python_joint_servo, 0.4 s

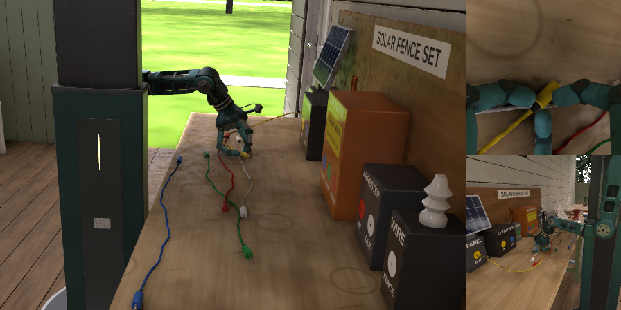R joints 104 -2 100 17 -65 88, -48 -394 9, -51 -35 -79, -81 49 30, 20, tips 0 -18 136, 17 10 136, -15 9 137. Torso joints 759. Base. Camera -1440 -303 469, 95 -4 -32, -3 -100 5
arm.servo_j([1.813, -0.035, 1.745, 0.304, -1.139, 1.529])
arm.gripper.move(0.020)
arm.move_thumb(0.000, -0.018, 0.136)
arm.move_index(0.017, 0.010, 0.136)
arm.move_middle(-0.015, 0.009, 0.137)
torso.move(0.759)
base.move(0.000, 0.000, 0.000)

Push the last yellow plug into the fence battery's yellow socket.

arm.servo_j([1.811, -0.033, 1.725, 0.306, -1.125, 1.527])
arm.gripper.move(0.008)
arm.move_thumb(0.000, -0.013, 0.136)
arm.move_index(0.010, 0.006, 0.136)
arm.move_middle(-0.010, 0.006, 0.136)
